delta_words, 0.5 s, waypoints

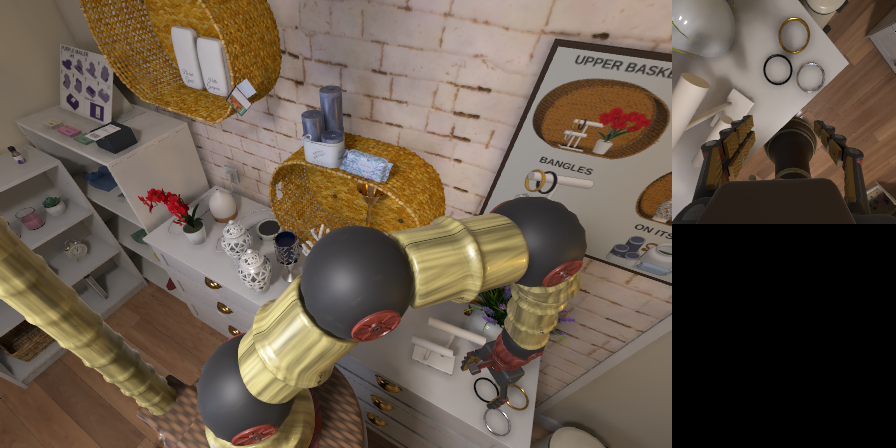R 405 940 317, -1 100 0, 29 0 -96, 94. Base. Camera 1113, 0 70 71, 100 0 0

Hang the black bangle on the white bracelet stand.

R right 76 down 128 away 38 ccw 26 tipright 1 B500500500
